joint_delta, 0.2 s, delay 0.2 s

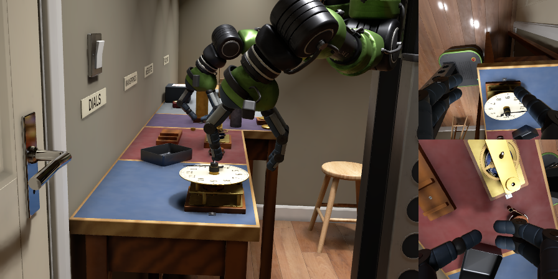R joints -15 -19 112 -27 -61 -136, 395 -182 85, 1 0 -100, -93 38 -1, 15, tips 0 -17 130, 12 15 130, -12 16 131. L joints 54 -11 113 43 -93 125, 327 404 143, -1 -24 -97, 98 -19 3, 74, tips 0 46 146, 12 -45 147, -12 -46 146. Torso joints 816. Base. Camera 417 1187 349, -4 -97 -23, -100 3 3

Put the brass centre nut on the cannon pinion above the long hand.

R766535449534538436501t500500499i500500500m500500500 L499500500500500500499t500500500i500500500m500500500 B500500500
